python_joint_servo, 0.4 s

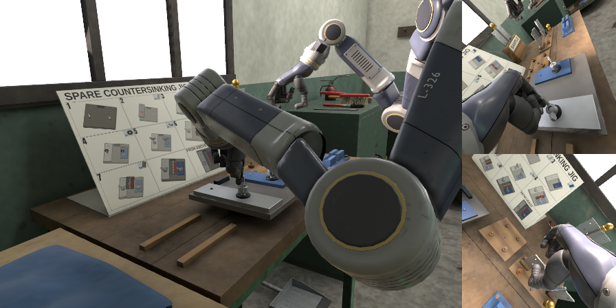R joints 71 43 -53 118 46 -98 5, 439 -309 177, 0 1 -100, 99 12 0, 22, tips 16 21 107, 17 73 108, 6 44 74, -10 40 66, -22 39 60. L joints 40 43 -68 90 77 -71 -49, 468 33 78, 4 -20 -98, -17 96 -21, 0, tips 21 -43 81, 18 -44 123, 6 -43 74, -10 -40 67, -22 -39 60. Torso joints 592. Base. Camera 235 624 296, 37 -89 -25, -93 -38 -4
right.servo_j([1.234, 0.754, -0.923, 2.052, 0.809, -1.705, 0.087])
right.gripper.move(0.022)
right.move_thumb(0.016, 0.021, 0.107)
right.move_index(0.017, 0.073, 0.108)
right.move_middle(0.006, 0.044, 0.074)
right.move_ring(-0.010, 0.040, 0.066)
right.move_little(-0.022, 0.039, 0.060)
left.servo_j([0.704, 0.749, -1.179, 1.565, 1.336, -1.238, -0.857])
left.gripper.move(0.000)
left.move_thumb(0.021, -0.043, 0.081)
left.move_index(0.018, -0.044, 0.123)
left.move_middle(0.006, -0.043, 0.074)
left.move_ring(-0.010, -0.040, 0.067)
left.move_little(-0.022, -0.039, 0.060)
torso.move(0.592)
base.move(0.000, 0.000, 0.000)

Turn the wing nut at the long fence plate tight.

right.servo_j([1.234, 0.754, -0.923, 2.052, 0.809, -1.706, 0.088])
right.move_thumb(0.016, 0.022, 0.107)
right.move_index(0.016, 0.072, 0.108)
right.move_middle(0.006, 0.044, 0.073)
right.move_little(-0.021, 0.039, 0.059)
left.servo_j([0.842, 0.657, -1.239, 1.707, 1.283, -1.291, -0.844])
left.move_thumb(0.021, -0.044, 0.080)
left.move_index(0.016, -0.049, 0.125)
